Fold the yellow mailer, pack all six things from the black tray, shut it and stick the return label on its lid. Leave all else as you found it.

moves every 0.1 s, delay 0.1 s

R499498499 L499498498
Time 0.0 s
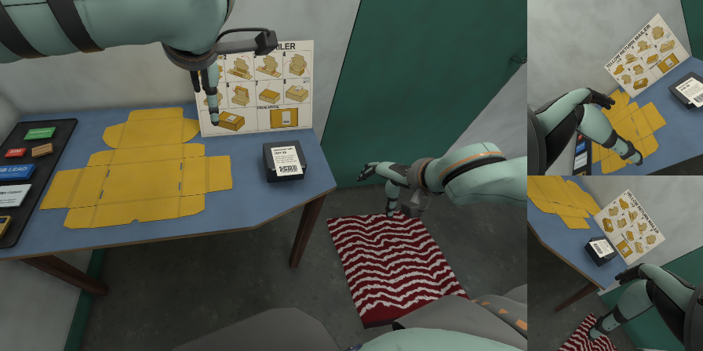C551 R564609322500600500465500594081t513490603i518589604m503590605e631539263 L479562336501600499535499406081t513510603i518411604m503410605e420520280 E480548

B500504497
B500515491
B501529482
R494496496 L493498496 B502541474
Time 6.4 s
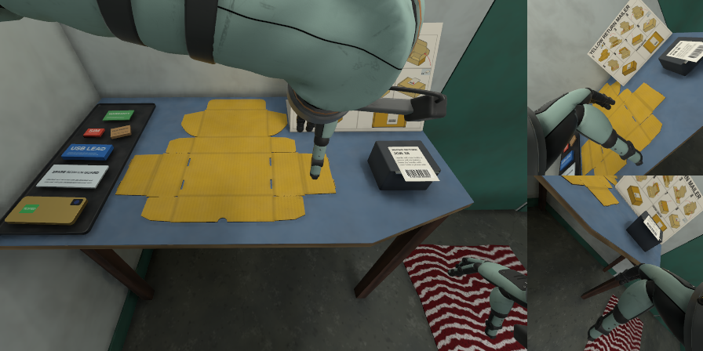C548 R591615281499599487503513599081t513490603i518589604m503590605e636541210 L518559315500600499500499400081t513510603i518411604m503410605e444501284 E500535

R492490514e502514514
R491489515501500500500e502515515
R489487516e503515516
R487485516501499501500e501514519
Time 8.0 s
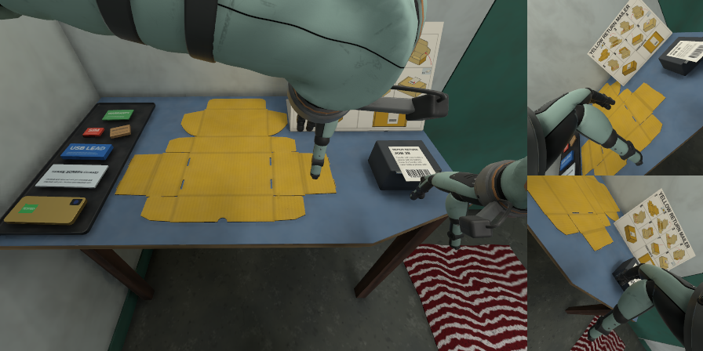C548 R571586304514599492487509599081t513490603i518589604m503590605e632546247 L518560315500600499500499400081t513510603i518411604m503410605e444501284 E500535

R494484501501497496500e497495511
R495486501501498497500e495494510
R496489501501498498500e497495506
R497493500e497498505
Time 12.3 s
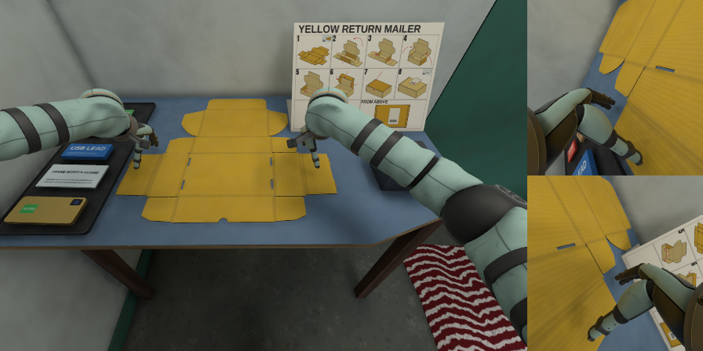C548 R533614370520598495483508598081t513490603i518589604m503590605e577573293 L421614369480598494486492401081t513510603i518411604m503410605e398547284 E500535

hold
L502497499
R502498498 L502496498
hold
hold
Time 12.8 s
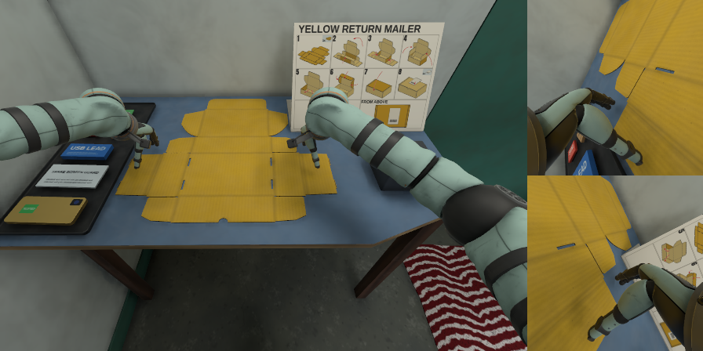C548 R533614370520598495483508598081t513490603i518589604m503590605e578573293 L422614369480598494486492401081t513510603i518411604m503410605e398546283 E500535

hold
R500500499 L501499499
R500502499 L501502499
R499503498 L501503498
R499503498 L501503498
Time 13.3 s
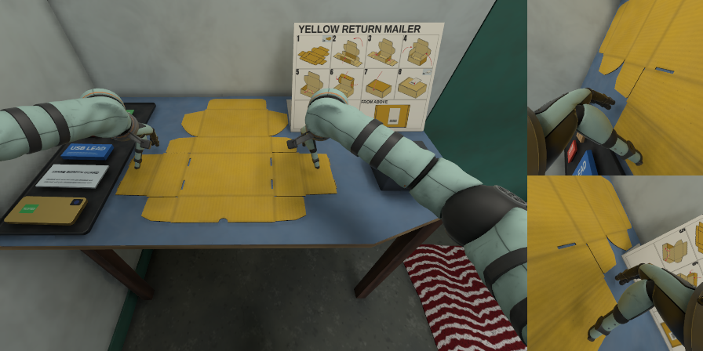C548 R533615370520598495483509598081t513490603i518589604m503590605e577574293 L422615369480598494486491401081t513510603i518411604m503410605e398547284 E500535

R499503498 L501504498
R499503498 L501504498
R499503498 L500503498
R499503498 L500503499
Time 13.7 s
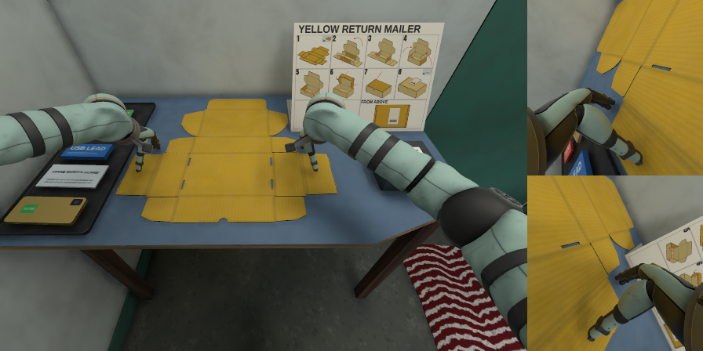C548 R532617370520598495483508598081t513490603i518589604m503590605e577575293 L422617369481598494486492401081t513510603i518411604m503410605e398548284 E500535

R499504498 L501503499500501501500
R499504498 L501503498
R499502498 L500501498500500500500
R501498499 L500498499
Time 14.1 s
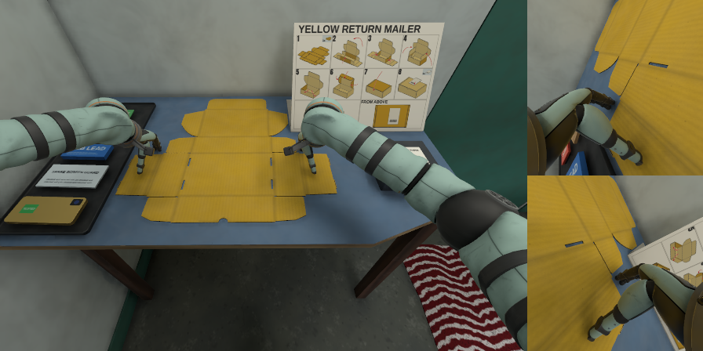C548 R532619370520598495483508598081t513490603i518589604m503590605e576576293 L422619369480598495485492401081t513510603i518411604m503410605e398549284 E500535

R501498499
hold
hold
hold
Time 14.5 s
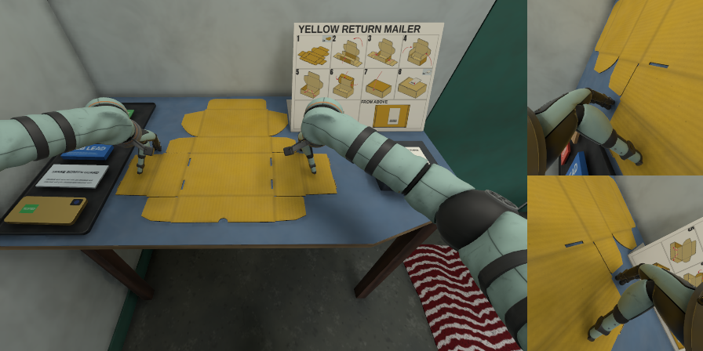C548 R532619370520598495483508598081t513490603i518589604m503590605e576575293 L422619369480598494485491401081t513510603i518411604m503410605e399549284 E500535

hold
R497499495 L504499494
R494500490500501500500 L508501489
R495500482 L507501482
R498500476 L504501475
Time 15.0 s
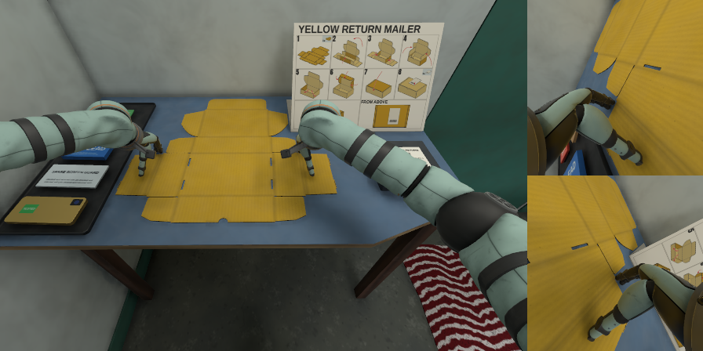C548 R530619366520598496484508598081t513490603i518590604m503591605e578577292 L424619365480598495485492401081t513510603i518410604m503408605e396548282 E500535

R500500473 L502500472m501502501
R500500472m501498501 L501500471m501503501
R501500472 L501500471i501501501m501503501
R501500472m501497501 L501500472m501504501
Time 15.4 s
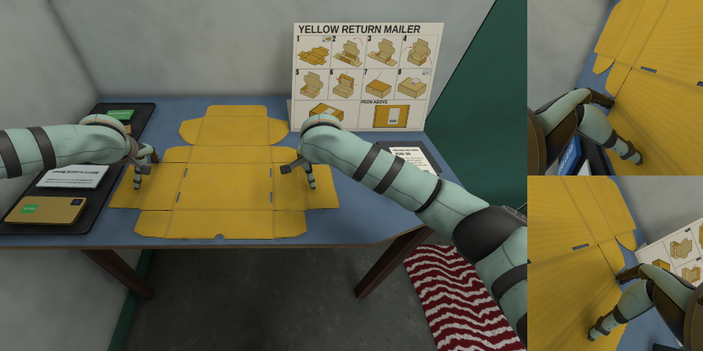C548 R530619355520598496484507598081t513490603i517590604m503592605e584581288 L424619354480598496485493401081t513510603i517410604m503409605e389546276 E500535

R501500472i501499501 L501501472
R502500472m501496501 L502501471i501500500
R506500473 L505501472
R509500474 L508501473
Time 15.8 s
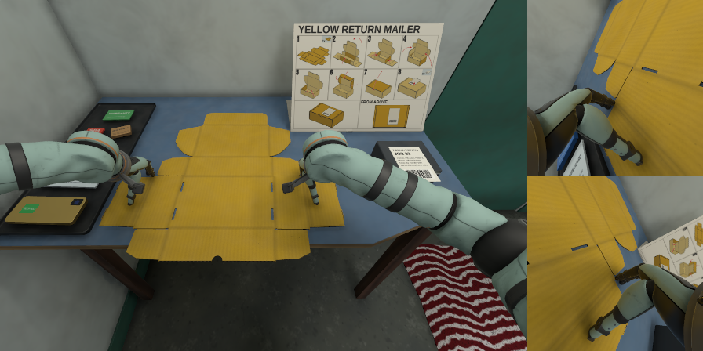C548 R531619343520598497484507598081t513490603i518588605m504590605e591583285 L425619342480598496485493401081t513510603i518412605m503410605e384544271 E500535

R512500475m500497500 L512501474m501504501e498496497
R513500475 L514501475
R514500476m499497500 L514500476i501499500
R513500478i500502499 L513501477m501504500
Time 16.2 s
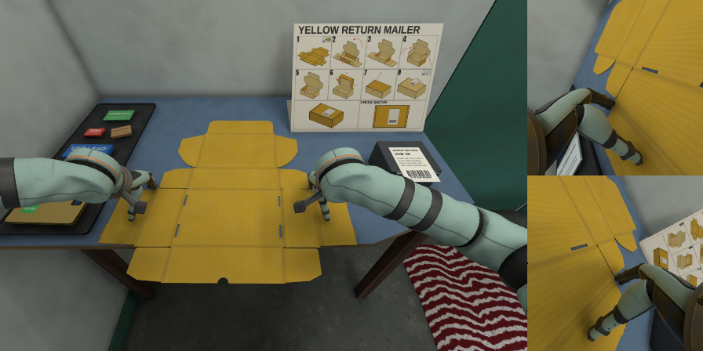C548 R536619333520598496484507598081t513490603i518588605m504589605e598584280 L430619332480598496486493401081t513510603i518412605m503411606e383543268 E500535

R510500481 L510501480i501498499
R507499484m500499500 L507500483
R504499490 L504500490m501502500
Ri501503499m500500501 L502500496
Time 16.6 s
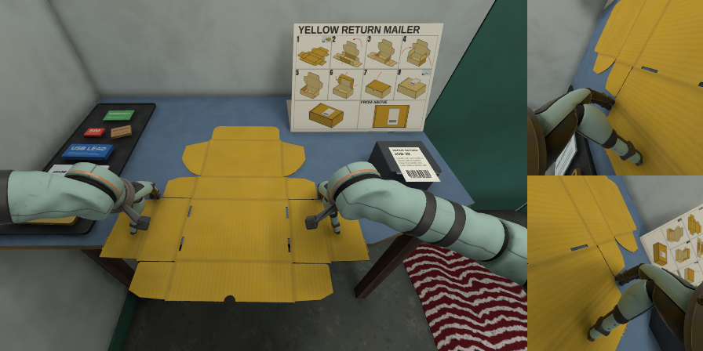C548 R539619326520598496484508598081t513489603i518587605m503588605e603584277 L434619326480598495485492401081t513511603i518410604m504412605e382543267 E500535

Rm500501500 Lm500500501
Ri501504499 Li500501501
R501498500m500502500 L501498499
R501485500i500502499 L501487498500501500500
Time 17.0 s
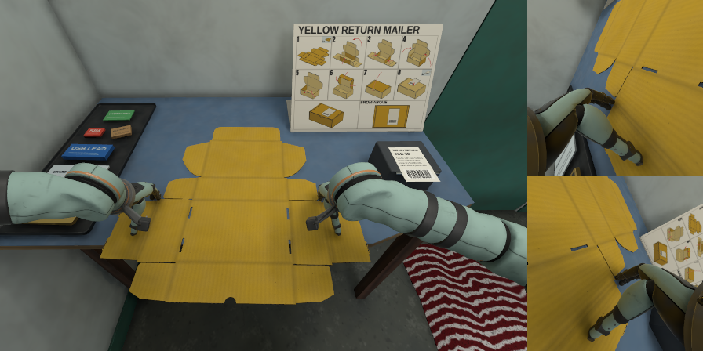C548 R539619326520598495484508598081t513489603i518590604m503589605e603584277 L434619326480598495485492401081t513511603i518410604m503412606e382542268 E500535

R501472501500498501500 L502475498500502500500m501499500
R503474504500495502500i499499501 L506476495501505499500m500499499
R506482508500492502500 L511483492502510497500
R508490514501487503500 L515490491503514496500m499499500
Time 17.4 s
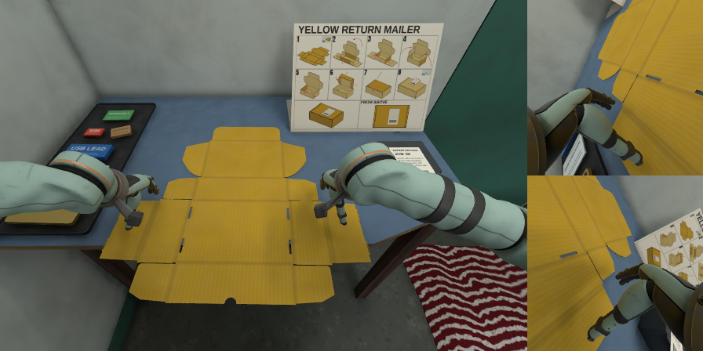C548 R540609329518598497476508597081t513490603i518590604m503590605e605578278 L436610324482598498477494403081t513511603i518411604m504411605e380538264 E500535

R510496518501484505500 L517496490504516496500m500499500
R511499519501484505500 L516498489504516496500
R510500518501484505500 L516498489504515495500
R510500517501485505500 L515498490504515495500
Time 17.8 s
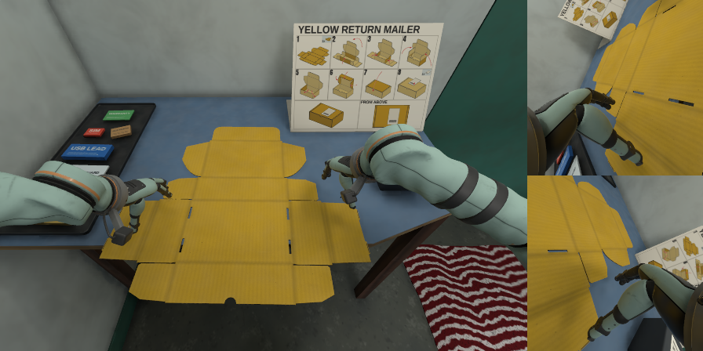C548 R544609337512599501453505588081t513490603i517588605m503590605e609579274 L444609320489599508454502411081t513511603i518411604m504410605e378539260 E500535

R510500516501485505500 L514499490504515496500
R510500516502485505500 L515499490504515496500
R510500517502485504500 L515499490503515496500
R509500517501485504500 L515498490503514496500
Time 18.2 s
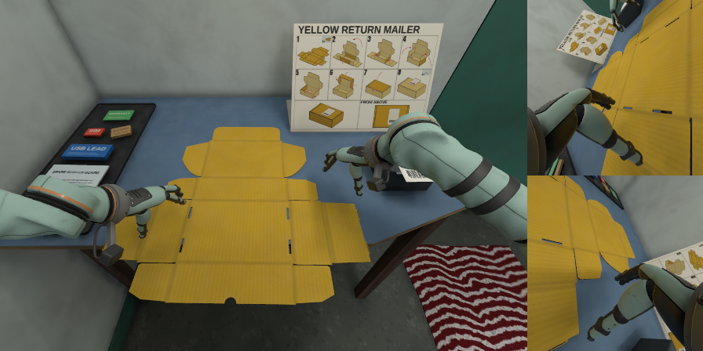C548 R548609345504600504434499575081t513490603i517588605m503590605e610580273 L451609316497599516435510425081t513511603i518411604m504410605e377540258 E500535

R509500517501485504500 L515498490504514496500
R510500517502485504500 L515499490504515496500e500501501
R510500517502485505500 L514499490504515495500e503499503
R510500517501485505500 L514499491504515495500e502500503
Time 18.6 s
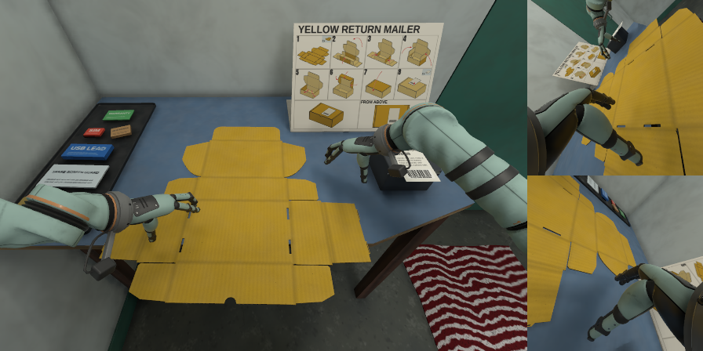C548 R552610353495600505418493557081t513490603i517588605m503590605e606581275 L457609312508597522421519442081t513511603i518411604m504410605e376540258 E500535

R509499517501485504500 L514499491503514496500
R509500517502485504500 L512499492502511497500
R509500515502486504500 L509499494502509498500
R505499508501492502500 L505499496
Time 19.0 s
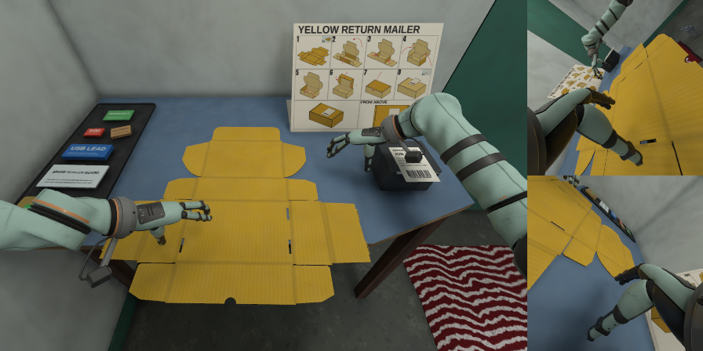C548 R556610361487599505408486537081t513490603i517588605m503590605e598579282 L463609310516596524413525458081t513511603i518411604m504410605e377540259 E500535

L501499498500501499500
hold
hold
hold
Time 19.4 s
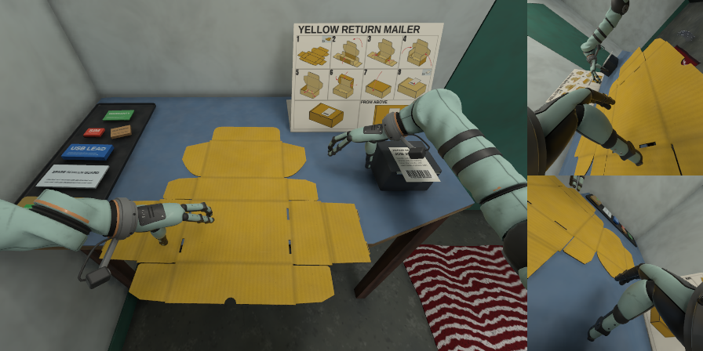C548 R556610362487599505408486535081t513490603i517588605m503590605e597578283 L463609309517596524413526459081t513511603i518411604m504410605e377540259 E500535

L501499499
Lt519510495i501486493m500485496
Lt518515492i502489495m500478492
R500498499 Lt518515491i502490495m500479491
Lt517509491i502490493m500482490
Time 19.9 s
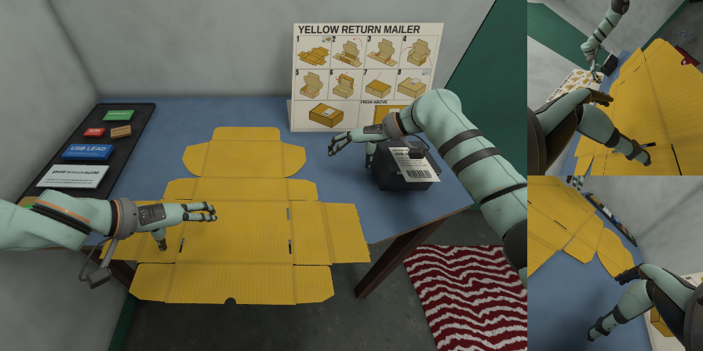C548 R556610362487599505408486536081t513490603i517588605m503590605e597578283 L463609309517596524413526459081t528521598i520400599m504394600e377540259 E500535

Lt516504493m500488493
Lt517502492i501492494m500491494
Lt517499492i501492494m500493495
Lt516499492i501492493m500494495
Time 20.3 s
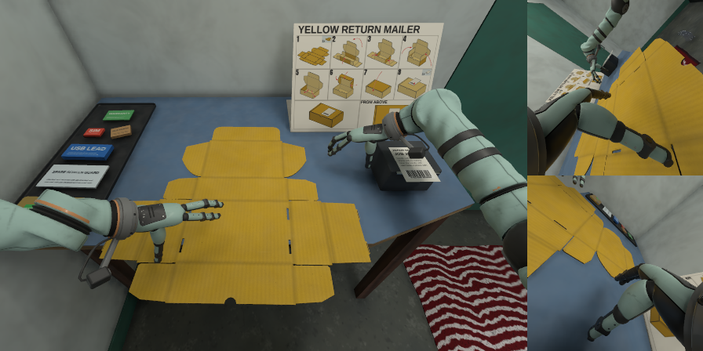C548 R556610362487599505408486536081t513490603i517588605m503590605e597578283 L463609309517596524413526459081t548526589i521393595m504378591e377540259 E500535

Lt513498494i501493494m500495496
Lt511498493i501493493m500496497
Lt514498489i501493493
Lt514498488i501493493
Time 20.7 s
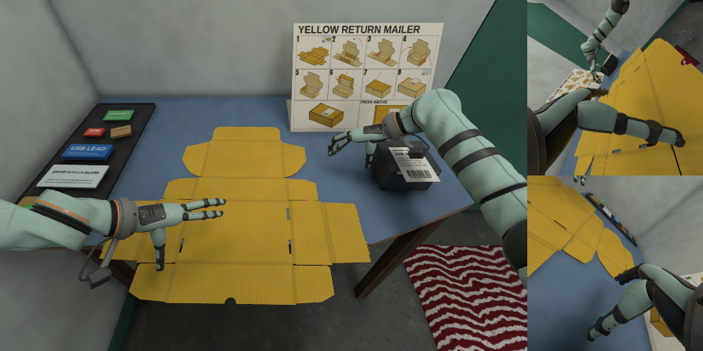C548 R556610362487599505408486536081t513490603i517588605m503590605e597578283 L463609309517596524413526459081t566523582i522386589m504371586e377540259 E500535

Lt512497490i501494493
Lt508497492
Li500499498
L500499498
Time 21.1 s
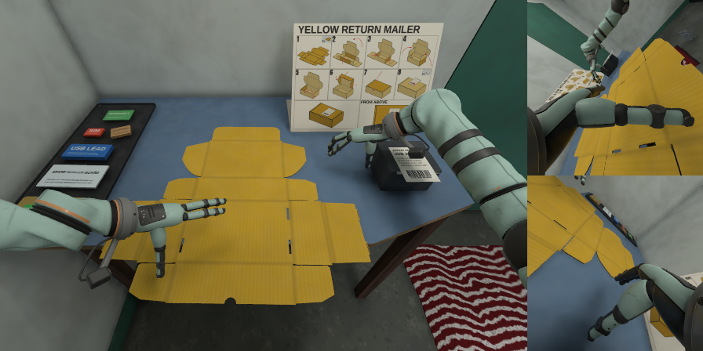C548 R556610362487599505408486536081t513490603i517588605m503590605e597578283 L463609309517596524413526459081t580519569i523379581m504371586e377540259 E500535

Lt501500499
hold
hold
Rt519490495i502512495m500516496
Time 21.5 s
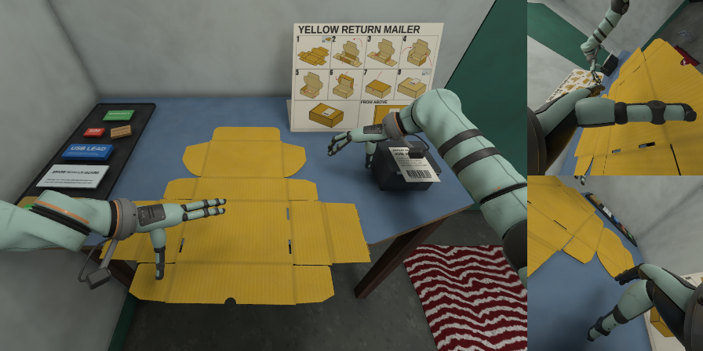C548 R556610362487599505408486536081t513490603i517588605m503590605e597578283 L463609309517596524413526459081t582518568i523380581m504371586e377540259 E500535

Rt518484492i502509496m500522492
Rt518485491i503509496m501521491
Rt518491491i502508495m501518489
Rt518494491i501508495m500513492
